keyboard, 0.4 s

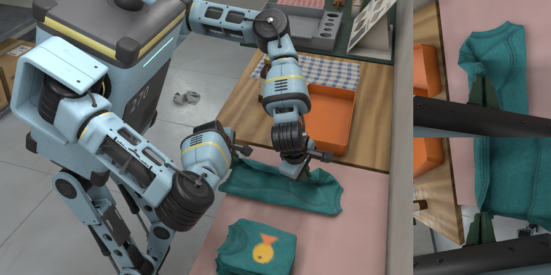R 87 861 1052, 37 78 51, -12 58 -80, 2. L 279 832 938, 38 87 31, -54 48 -70, 4. Base. Camera 1703, 0 60 80, 100 0 0

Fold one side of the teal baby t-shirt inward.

R> a1 f4 s4 i3 q1 l1 x2 L> a4 f20 s14 i3 e5 l1 z2
